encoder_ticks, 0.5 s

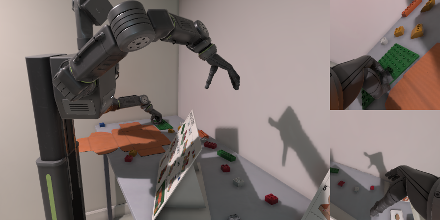R joints 129 34 -114 101 -93 67 -113, 556 -113 408, 0 0 -100, 100 0 0, 81, tips 13 -10 103, 18 89 104, 3 90 105, -11 90 102, -24 88 86. L joints -26 34 48 82 60 -55 -31, 278 629 8, 1 0 -100, -95 -31 -1, 0, tips 13 -32 88, 17 -40 89, 6 -37 54, -8 -36 48, -18 -35 44. Torso joints 758. Base. Camera 389 -998 570, -3 96 -27, 100 3 0
3516,2434,749,3198,991,2812,766,81,13,-10,103,18,89,104,3,90,105,-11,90,102,-24,88,86,1752,2435,2590,2981,2734,1422,1692,0,13,-32,88,17,-40,89,6,-37,54,-8,-36,48,-18,-35,44,758,0,0,2048

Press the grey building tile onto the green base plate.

3517,2433,750,3197,993,2813,765,81,13,-10,103,18,89,104,3,90,105,-11,90,102,-24,88,86,1741,2439,2598,3002,2729,1406,1711,0,15,-41,85,18,-34,85,6,-38,53,-9,-37,46,-18,-35,43,757,0,0,2048
